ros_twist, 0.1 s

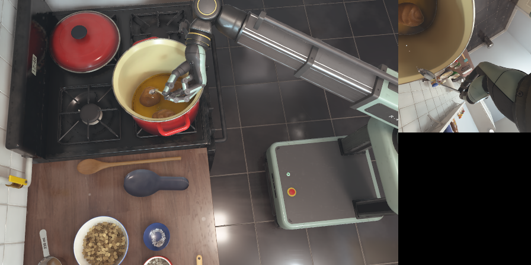R 779 -152 331, 80 61 4, -47 66 -59, 0, tips 14 40 124, 23 51 126, 6 53 125, -11 43 56. Camera 739 177 1059, -4 -29 -96, -100 10 1

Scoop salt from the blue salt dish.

twist: {linear: {x: 0.028, y: -0.034, z: 0.003}, angular: {x: 0.40, y: 0.25, z: -0.15}}
gripper: {position: 0.000}
thumb: {thumb_x: 0.000, thumb_y: 0.000, thumb_z: 0.000}
index: {index_x: 0.000, index_y: 0.000, index_z: 0.000}
middle: {middle_x: 0.000, middle_y: 0.000, middle_z: 0.000}
ring: {ring_x: 0.000, ring_y: 0.000, ring_z: 0.000}
